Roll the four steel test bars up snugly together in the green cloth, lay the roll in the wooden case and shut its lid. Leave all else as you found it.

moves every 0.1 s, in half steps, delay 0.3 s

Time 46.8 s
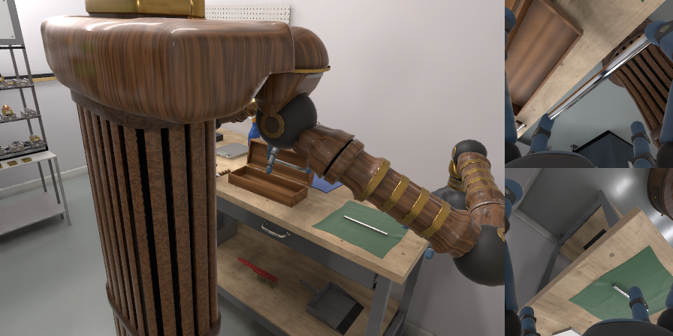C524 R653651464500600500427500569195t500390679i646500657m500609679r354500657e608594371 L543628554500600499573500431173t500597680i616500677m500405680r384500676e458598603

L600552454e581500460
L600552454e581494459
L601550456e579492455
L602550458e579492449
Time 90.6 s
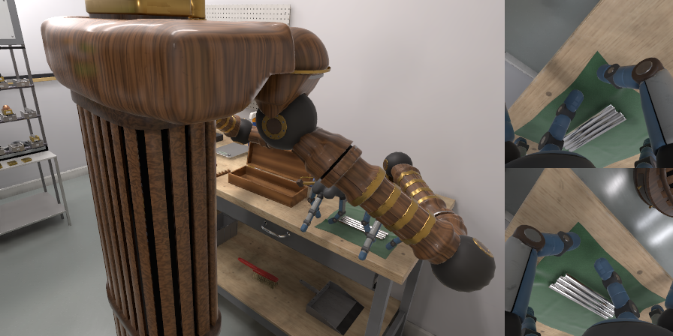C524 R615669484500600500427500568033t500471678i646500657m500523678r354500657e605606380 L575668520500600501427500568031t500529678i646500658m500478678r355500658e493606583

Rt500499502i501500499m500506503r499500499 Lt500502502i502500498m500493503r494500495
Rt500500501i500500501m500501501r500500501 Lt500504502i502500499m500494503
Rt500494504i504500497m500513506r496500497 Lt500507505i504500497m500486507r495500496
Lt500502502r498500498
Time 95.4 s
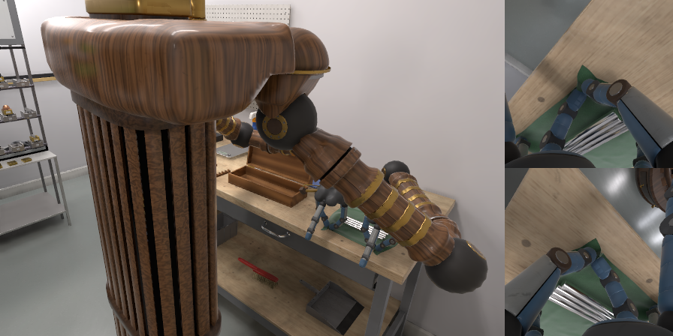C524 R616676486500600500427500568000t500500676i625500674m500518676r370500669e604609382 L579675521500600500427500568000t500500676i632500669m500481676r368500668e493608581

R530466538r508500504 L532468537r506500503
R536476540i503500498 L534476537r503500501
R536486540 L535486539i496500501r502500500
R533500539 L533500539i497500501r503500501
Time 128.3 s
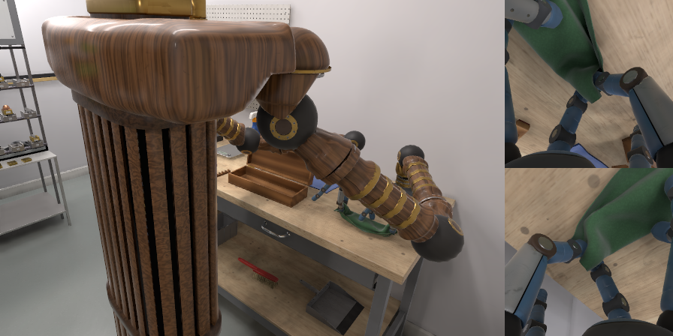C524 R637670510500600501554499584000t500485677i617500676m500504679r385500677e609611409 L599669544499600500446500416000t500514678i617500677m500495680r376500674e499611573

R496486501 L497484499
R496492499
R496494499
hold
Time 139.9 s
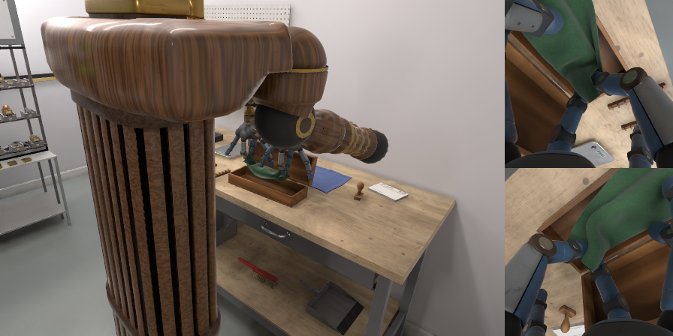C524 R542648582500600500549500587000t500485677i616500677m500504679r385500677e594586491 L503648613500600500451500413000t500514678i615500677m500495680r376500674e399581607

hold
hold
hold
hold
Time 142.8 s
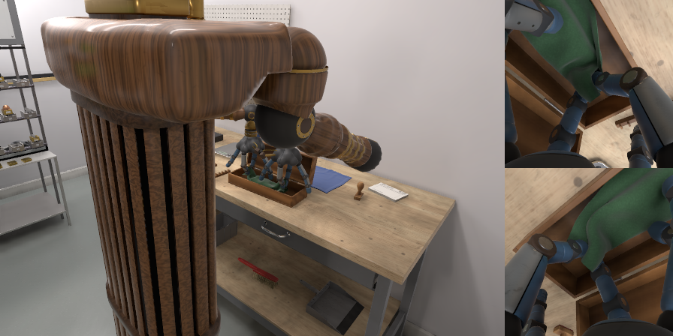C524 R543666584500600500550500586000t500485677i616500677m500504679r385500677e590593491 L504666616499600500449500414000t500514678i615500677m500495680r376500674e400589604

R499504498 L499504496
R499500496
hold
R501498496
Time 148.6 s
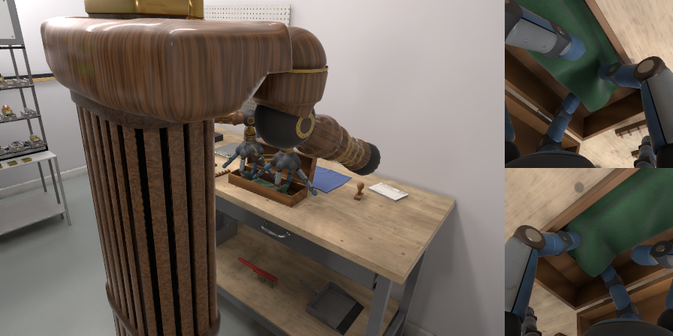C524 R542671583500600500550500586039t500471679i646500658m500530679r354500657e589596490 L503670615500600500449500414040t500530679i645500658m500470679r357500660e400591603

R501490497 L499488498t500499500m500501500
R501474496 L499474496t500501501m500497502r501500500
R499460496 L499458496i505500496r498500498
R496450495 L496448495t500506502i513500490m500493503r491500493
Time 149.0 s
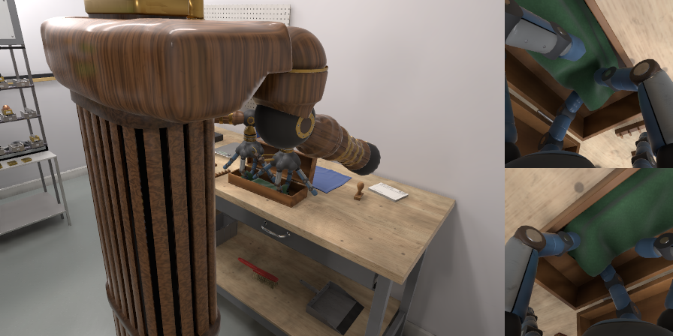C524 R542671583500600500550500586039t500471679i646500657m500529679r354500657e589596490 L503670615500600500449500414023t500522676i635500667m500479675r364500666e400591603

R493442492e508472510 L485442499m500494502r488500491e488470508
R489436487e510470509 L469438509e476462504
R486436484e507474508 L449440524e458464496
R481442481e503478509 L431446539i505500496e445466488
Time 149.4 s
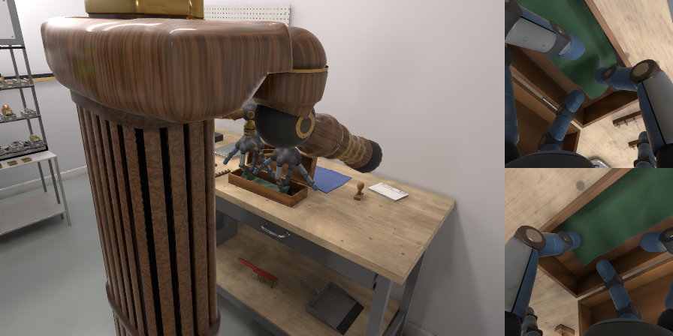C524 R542663583500600500550500586039t500471679i646500657m500529679r354500657e591593490 L503662615500600500449500414029t500525678i632500669m500476678r363500665e399588604

R478444480 L421456551i505500496e441468483
R476446479 L418466561i505500496e445468481
R478450480 L418474567e450476479
R481452481 L417476572e455476480
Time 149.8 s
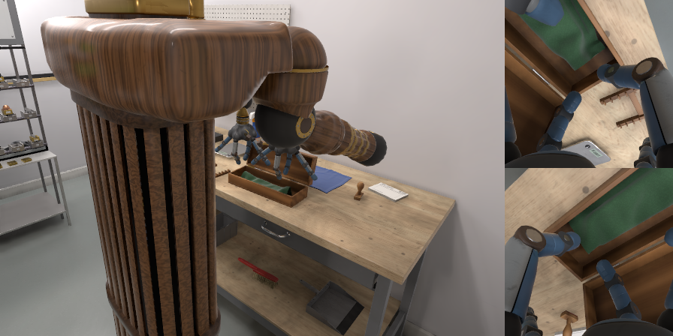C524 R538648580500600501550500586039t500471679i646500657m500529679r354500657e593586491 L490649622500600500449500414038t500529679i642500661m500472679r355500659e385578601

R484462484 L417478572e462478482
R487474488e501476510 L417480572e467478484
R493484492e501476510 L421480570e474478486
L427480564e480480490
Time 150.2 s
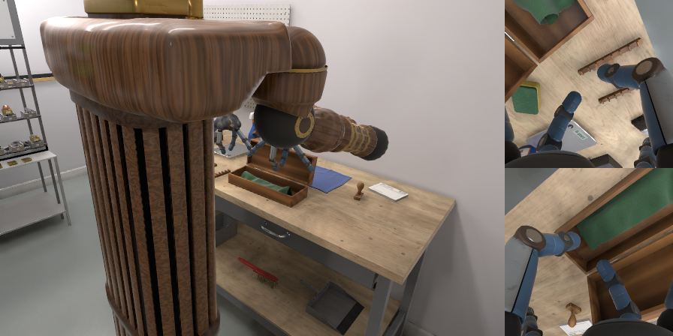C524 R534638576500600501550499586039t500471679i646500657m500529679r354500657e594583492 L474644636500600500449500414038t500529679i645500658m500471679r355500659e376574597

L441484550e487486494
L459488534e496490499
L478492516
hold
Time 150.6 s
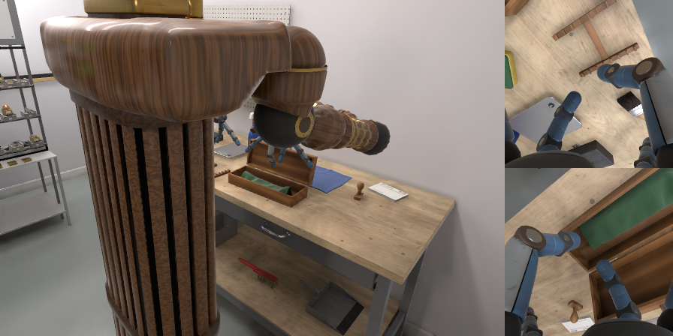C524 R532635575500600500550500586039t500471679i646500657m500529679r354500657e595580493 L456640651500600499449499414038t500529679i646500658m500471679r355500659e369569594

hold
hold
Rt500495502i498500502m500505502r502500502
Rt500474507i489500509m500526507r511500509
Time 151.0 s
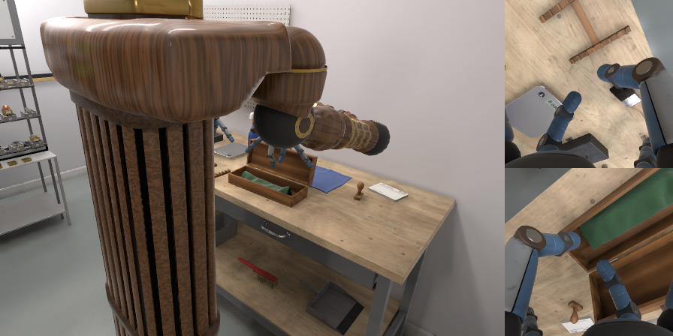C524 R532635575500600500550500586039t500471679i646500657m500529679r354500657e595580493 L450638657500600500449500414038t500529679i646500658m500471679r355500659e367568593

Rt500450506i476500516m500554506r524500516
Rt500442501i469500518m500568499r531500518
Rt500450494i475500513m500555493r525500513
Rt500467493r514500506
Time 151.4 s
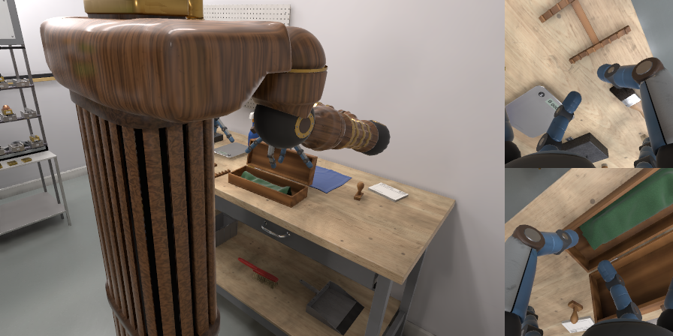C524 R532635575500600500550500586055t500462683i643500660m500537682r357500660e595580493 L450639657500600500449500414038t500529679i646500658m500471679r355500659e367567593

Rt500482494
Rt500492497
Rt500497499
Rt500503501i499500500r501500500
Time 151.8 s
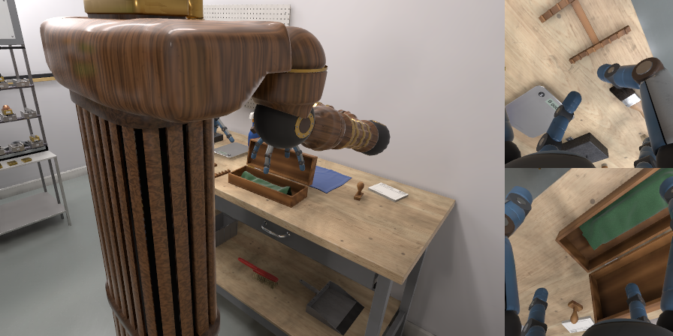C524 R532635575500600500550500586190t500396681i612500678m500606681r388500678e595580493 L450639657500600500449500414038t500529679i646500658m500471679r355500659e367567593

R502490506500486500500t500514501i493500500m500494500r506500500
R505476520500466500500i488500500m500489500r512500500
R506466528500452500500t500510499i489500499m500489499r511500499
R506464528502450499500t500506499i490500499m500490499r511500499e490458525
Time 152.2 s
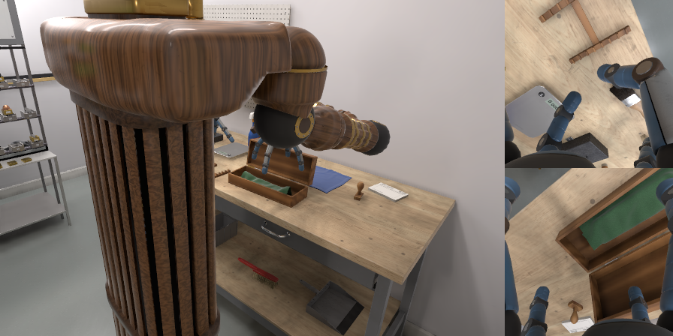C524 R532635575500600500550500586195t500389679i610500679m500609679r390500679e595580493 L450639657500600500449500414038t500529679i646500658m500471679r355500659e367567593

R506464528502450499500t500505500i489500500m500489500r511500500
R506464528500450500500t500505500i488500500m500488500r513500500
R507466527500450500500t500506500i488500500m500488500r513500500
R508466529502450499500t500507500i488500500m500488500r512500500
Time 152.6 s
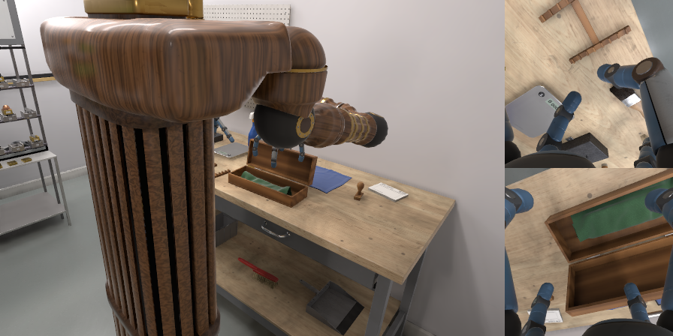C524 R533629581500600500520500598172t500404679i596500679m500596679r405500679e594573497 L450639657500600500449500414038t500529679i646500658m500471679r355500659e367567593

R506466530502450499500t500508500i488500500m500488500r513500500e485462522
R506466528500450500500t500508500i488500500m500488500r512500500
R506470530500450500500t500509500i488500500m500488500r512500500
R508478533502450499500t500509500i488500500m500488500r512500500
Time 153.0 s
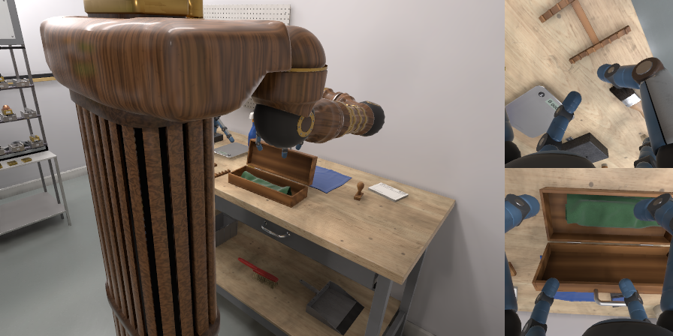C524 R535622588500600500481500598150t500412679i581500679m500581679r420500679e591566501 L450639657500600500449500414038t500529679i646500658m500471679r355500659e367567593

R508486535502450499500t500509500i488500500m500488500r512500500
R509494537502450499500t500509500i488500500m500488500r512500500
R510500539502450499500t500511500i488500500m500488500r512500500e469480526
R508502542502450499500t500512500i488500500m500488500r512500500
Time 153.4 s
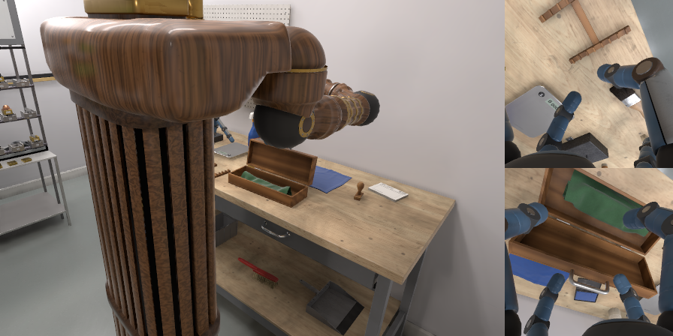C524 R536616596500600499445501583124t500423679i567500679m500567679r435500679e587559505 L450639657500600500449500414038t500529679i646500658m500471679r355500659e367567593

R510504541502450499500t500512500i488500500m500488500r512500500
R508508540502450499500t500512500i488500500m500488500r512500500
R510508539502450499500t500513500i488500500m500488500r512500500
R510508539502450499500t500513500i494500500m500493500r505500500
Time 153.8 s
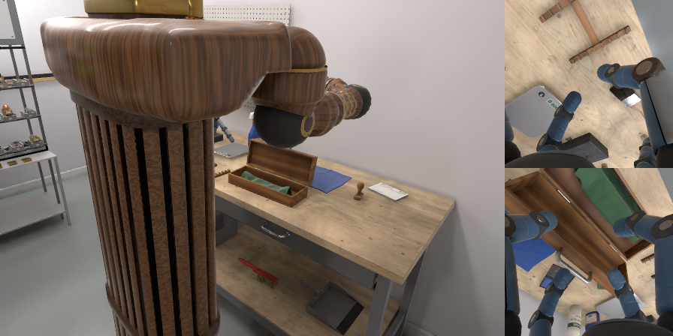C524 R538616607500600499414500551092t500439679i550500679m500550679r451500679e579555512 L450639657500600500449500414038t500529679i646500658m500471679r355500659e367567593

R510508539502452499500t500513500i495500500m500494500r505500500
R509508537502454499500t500512500i496500500m500496500
R506506528504462499500t500507497i487500495m500487495r514500495
R504502518504474499500t500502500i498500500m500498500r501500500
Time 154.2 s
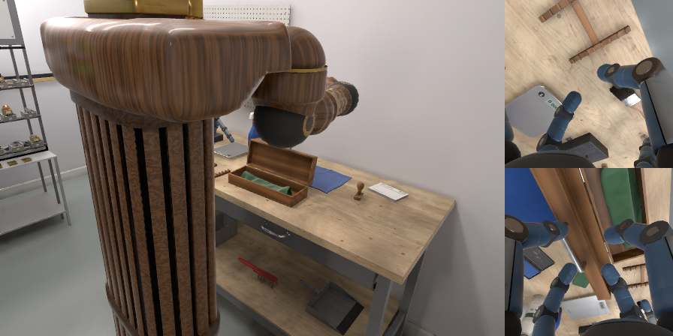C524 R540618615500600499402500520066t500453679i539500679m500539679r462500679e573555516 L450639657500600500449500414038t500529679i646500658m500471679r355500659e367567593

R503500508502486499500t500504499i496500499m500495499r504500499
Rt500511496i488500495m500488495r511500495
Rt500500501i501500500m500501500r498500500
R501498496502500499500t500497502i507500503m500507503r493500503
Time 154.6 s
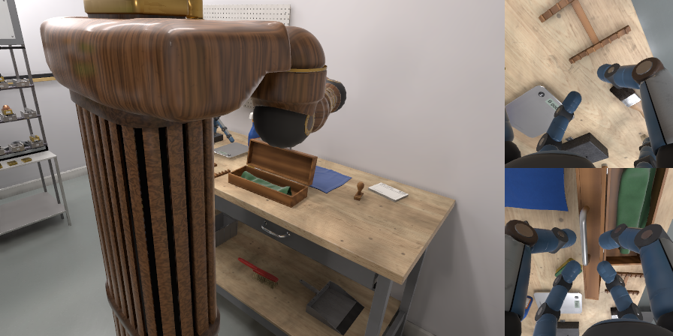C524 R542619622500600499400499491046t500464678i530500677m500530677r471500677e565554520 L450639657500600500449500414038t500529679i646500658m500471679r355500659e367567593

Ri510500504r490500504
R501510496e489498504
R502528495m500502500
R505536496
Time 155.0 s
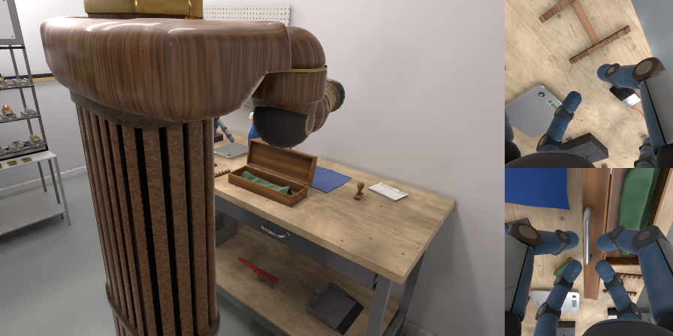C524 R542620623500600500401500488043t500467678i530500677m500529677r470500677e564554520 L450639657500600500449500414038t500529679i646500658m500471679r355500659e367567593

R505536496
R502528495
R500518494
R498508494
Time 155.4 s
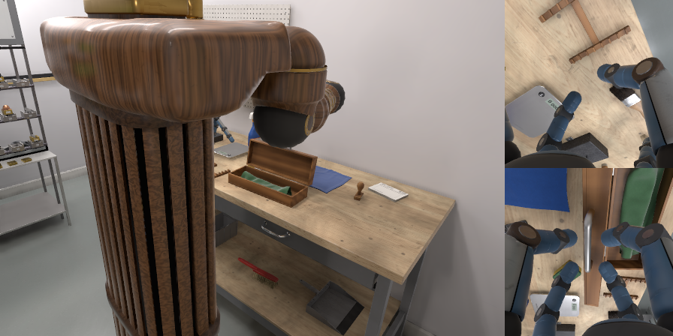C524 R543625623500600500401500488049t500466679i535500679m500534679r466500679e564555520 L450639657500600500449500414038t500529679i646500658m500471679r355500659e367567593

hold
R501498496
hold
Rt500501500
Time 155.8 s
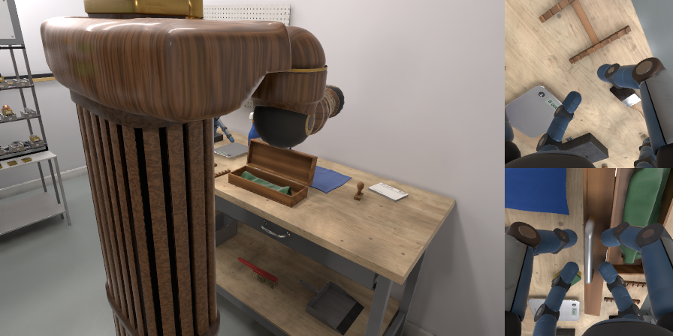C524 R543630623500600500401500488049t500466679i535500679m500534679r465500679e564558520 L450639657500600500449500414038t500529679i646500658m500471679r355500659e367567593

Rt500506500i494500500m500494500r506500500
Rt500512500i489500500m500488500r511500500
Rt500512500i488500500m500488500r512500500
Rt500512500i487500500m500487500r512500500
Rt500506500i488500500m500488500r512500500
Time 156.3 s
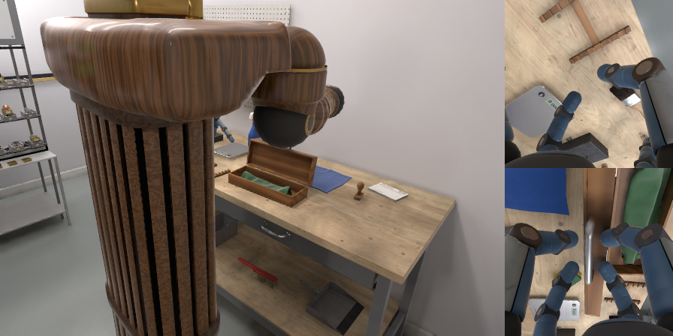C524 R543630623500600500401500488043t500469679i532500679m500532679r468500679e564558520 L450639657500600500449500414038t500529679i646500658m500471679r355500659e367567593

Rt500506500i494500500m500494500r506500500
Rt500502500i497500499m500497499r503500499
Rt500507497i492500495m500492495r508500495
Rt500501499i499500499m500498499r501500499
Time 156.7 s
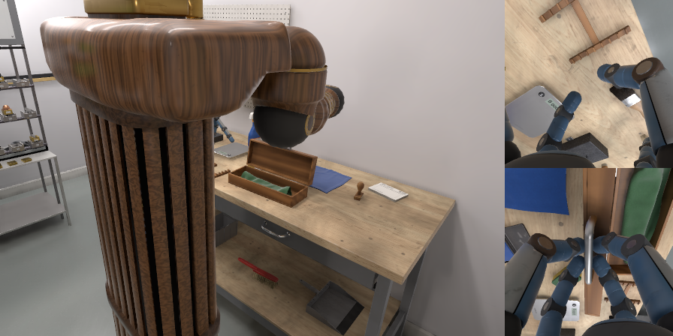C524 R543630623500600500401500488015t500482679i517500680m500517680r482500680e564558520 L450639657500600500449500414038t500529679i646500658m500471679r355500659e367567593

Rt500505498i494500497m500494497r506500497
Rt500508496i488499494m500488494r511500494
Rt500512493i483499490m500483490r516500491
R490494482503500497500t500510494i485499491m500485491r514501492
R474490463508500493500t500508495i488500493m500488493r512500493
R463490449510500492500t500506496i490500494m500490494r509500495e546506475
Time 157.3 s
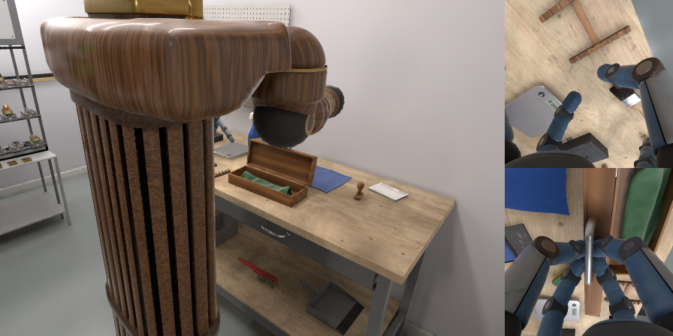C524 R543630623500600500401500488005t500487678i513500677m500512677r488500677e564558520 L450639657500600500449500414038t500529679i646500658m500471679r355500659e367567593

R456494441512500492500t500506497i491500495m501491495e543504476
R449500433514500491500r508500495e543508472
R447508430514500491500t500505497m501492495e534510477 L499498498
R448516431511500490500i492500496r507500496
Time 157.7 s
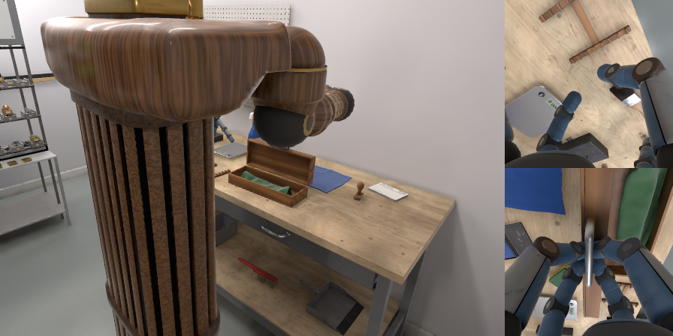C524 R538629617504600505401505488001t500489677i510500676m499510676r490500676e573559515 L450639657500600500449500414038t500529679i646500658m500471679r355500659e367567593

R449526435511500490500t500505497i493500496m501493496
R452534436513500489500
R455542439513500489500
R459550444513500489500r507500497
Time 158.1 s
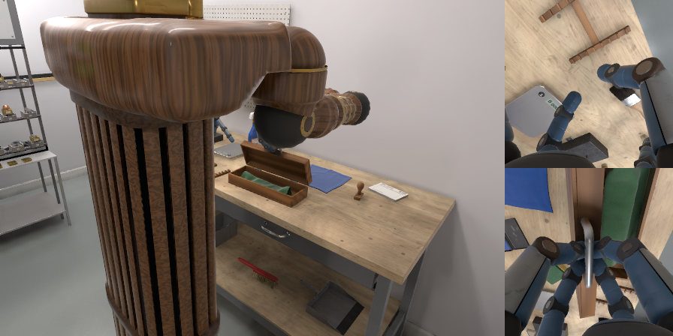C524 R527631603513598516402515490002t500488677i511500676m499510676r490500676e583561509 L450638657500600500449500414038t500529679i646500658m500471679r355500659e367567593

R463558449513500489500t500504498i494500497m500494497r505500498e490528501
R467562454511500490500r506500497e486530503
R471564461511500490500t500503498i495500497m500495497r505500497e480534505
R476562468511500490500t500501499i498500499m500498499r502501499e479534505
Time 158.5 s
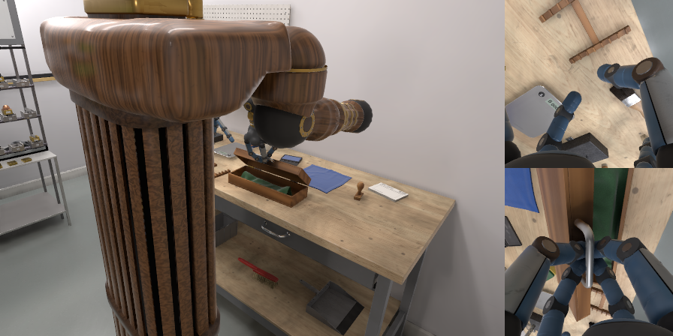C524 R518641591521594527403524492003t500488677i511500677m500511677r489500676e584567506 L450638657500600500449500414038t500529679i646500658m500471679r355500659e367567593

R483554476510500492500t500501500i499500500r501501500e482528504
R490544482509498495500t500502499i497500499r502501499
R493532487507498495500t500503499i496500498m500496498r504500498
R495524491505500496500t500504498i495500497m500495497
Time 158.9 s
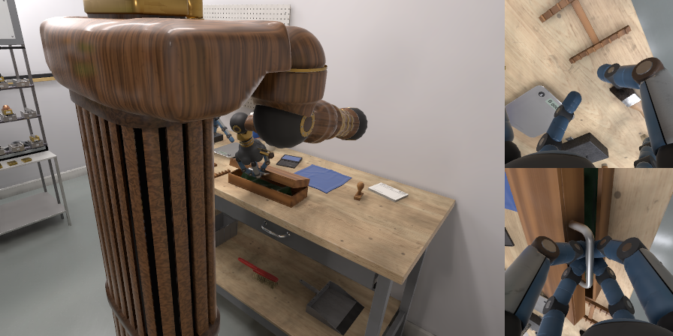C524 R512655583529589535406532495004t500487678i512500677m500511677r489499677e581574507 L450639657500600500449500414038t500529679i646500658m500471679r355500659e367567593

R495516493503500497500
R498510494
R498504494502500499500t500503498i496500498m500496498
Rr503500498
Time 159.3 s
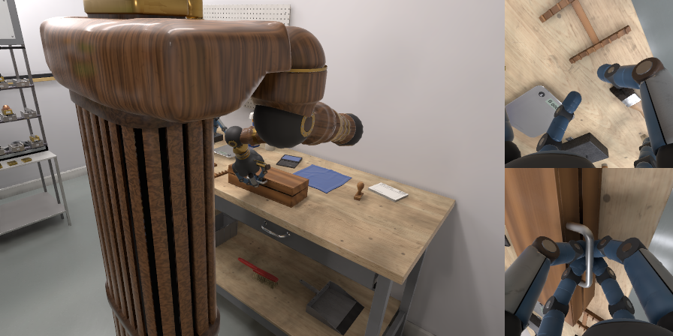C524 R510663581532586540407536496005t500487678i512500678m500512678r488500677e579579507 L450638657500600500449500414038t500529679i646500658m500471679r355500659e367567593

Rt500503499i497500499
Rt500504498i496501498r504501498
Rt500503498
R498498494t500501499i498500499m500498499r502500499
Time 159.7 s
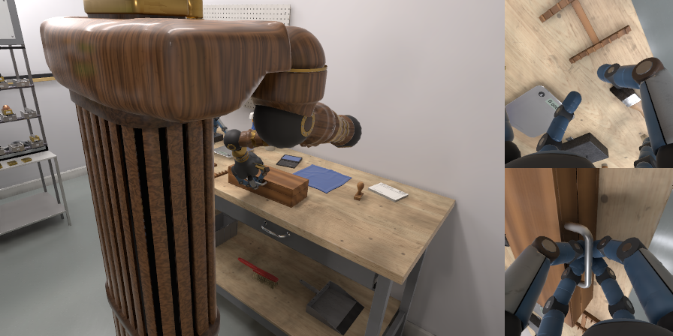C524 R510665581532585541407537496005t500487678i512499677m500511677r488499677e578580507 L450639657500600500449500414038t500529679i646500658m500471679r355500659e367567593

R497494491497500503500t500499500i501500500m500501500r499500500
R494488489493500505500t500499500
R494480489490500508500t500499500i502500500m500502500r498501500
R494464489485500512500t500499499i503500500m500503500r499501499
R494448489479500518500t500498499i505500500m500505500r497501499
R495436491476500521500t500495498i509500501m500510501r493502499
